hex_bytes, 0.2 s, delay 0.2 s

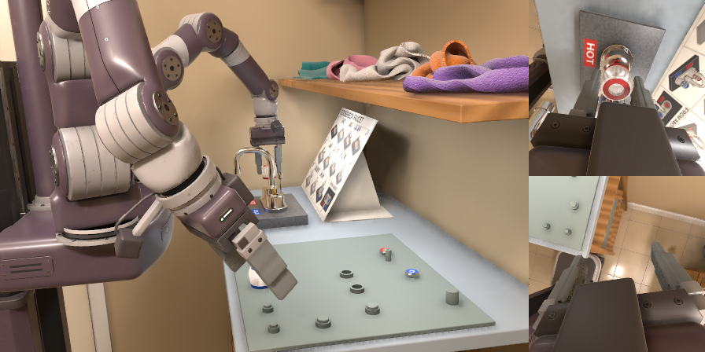R -21 236 579, 47 83 29, 53 -1 -85, 94. L -3 298 1481, 0 100 -1, 99 0 13, 45. Base. Camera 423, -1 21 98, 100 6 0

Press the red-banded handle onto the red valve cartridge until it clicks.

8008008008008008000028027FC870800800800A4F800800800
